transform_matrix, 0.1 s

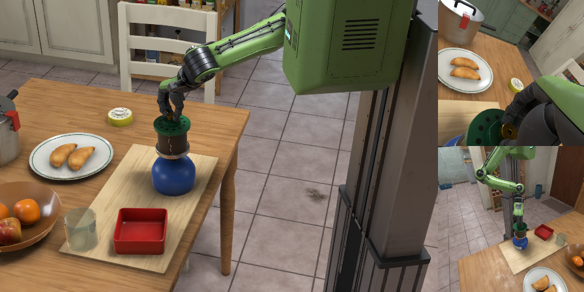R 307 -433 244, 1 -4 -100, 48 -88 4, 16, tips 15 33 123, 25 63 125, 7 63 124, -10 43 56. Base. Camera 411 948 1086, -14 -82 -56, -99 16 1
matrix: 0.878 0.478 0.008 0.307 0.478 -0.878 -0.039 -0.433 -0.011 0.038 -0.999 0.244; gripper: 0.016; thumb: 0.015 0.033 0.123; index: 0.025 0.063 0.125; middle: 0.007 0.063 0.124; ring: -0.010 0.043 0.056
base: 0.000 0.000 0.000

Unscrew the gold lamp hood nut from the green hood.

matrix: 0.838 0.545 0.011 0.308 0.545 -0.837 -0.038 -0.435 -0.011 0.038 -0.999 0.240; gripper: 0.001; thumb: 0.021 0.071 0.103; index: 0.020 0.044 0.118; middle: 0.006 0.045 0.115; ring: -0.010 0.043 0.055
